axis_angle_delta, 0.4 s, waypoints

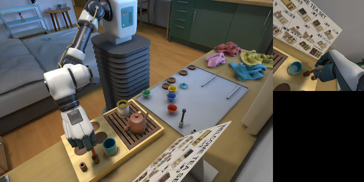R 560 -517 173, 0 0 -100, 99 -10 0, 8, tips 16 35 124, 21 58 126, 4 59 125, -10 40 66, -21 39 60. Base. Camera 901 -565 631, -62 46 -63, 62 78 -4

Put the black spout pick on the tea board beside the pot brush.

position: -0.1 -0.3 -2.7; rotation: -0.34 -0.94 -0.11 0.1; gripper: 0.8; thumb: 0.0 0.0 0.0; index: 0.0 0.0 0.0; middle: 0.0 0.0 0.0; ring: 0.0 0.0 0.0; little: 0.1 0.0 0.0
base: 0.0 0.0 0.0
